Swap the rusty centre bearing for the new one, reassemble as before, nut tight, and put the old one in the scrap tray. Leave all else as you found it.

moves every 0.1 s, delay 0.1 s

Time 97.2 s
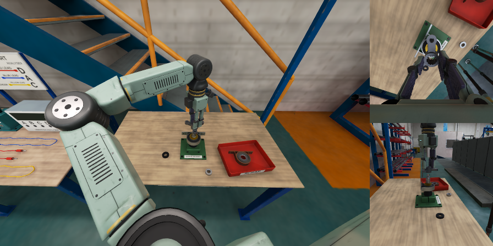C542 R510596361500600500549500413033e435548312

R501513500
R501515500
R500511500
R500505500
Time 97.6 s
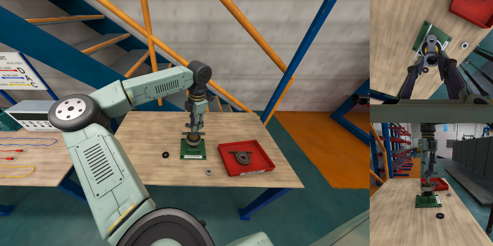C542 R510602361500600500548500412033e434551313

hold
R500499500
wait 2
R499501500
R499503500
R499505500
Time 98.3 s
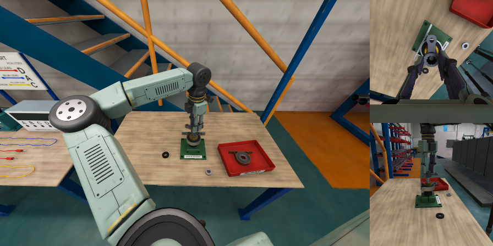C542 R510603361500600500548500412033e434551313

R500507500
R500509500
R500511500
R500514500
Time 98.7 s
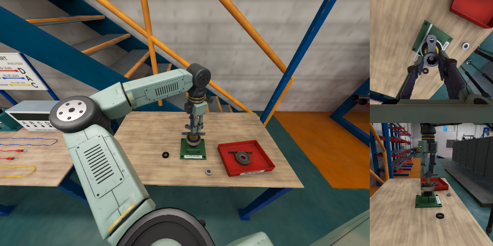C542 R510603362500600501548500412034e434551313

R500516500
R500500501500500500500
R500499501499500500500
hold
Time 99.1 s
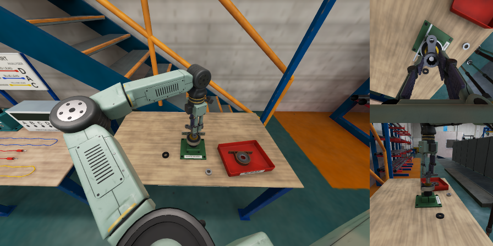C542 R510604361500600501548501412034e434551312

hold
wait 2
R499498499
R499497499
hold
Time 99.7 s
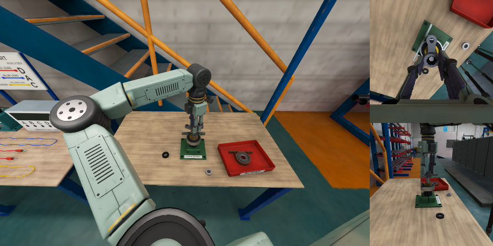C542 R510604361500600500548500412033e434551312

hold
R499498499
R499500499
R499502499
R499505499
R499507499
R499510499
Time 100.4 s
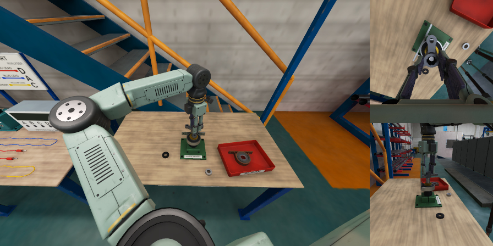C542 R510604362500600501548500412033e434552313

R499512499
R499514499
R500500501500500500500
R500500500499500500500
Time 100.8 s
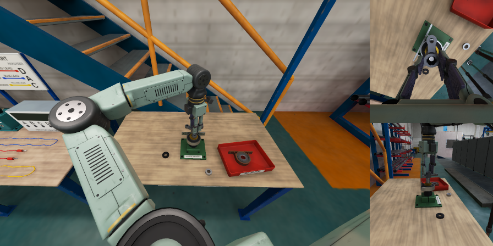C542 R510604361500600501548501412033e434551313

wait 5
R499500499
R499501499
hold
R500502499499500501500
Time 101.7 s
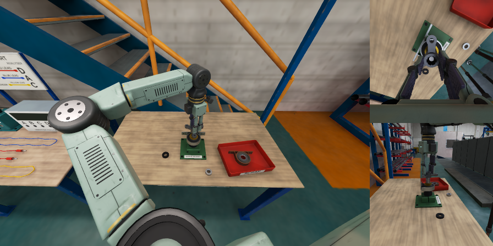C542 R510604361500600501548501412033e434551312

R499502499
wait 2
R499501500
hold
R500502499
hold
R500502498
R499502498
R499501498
R498501497
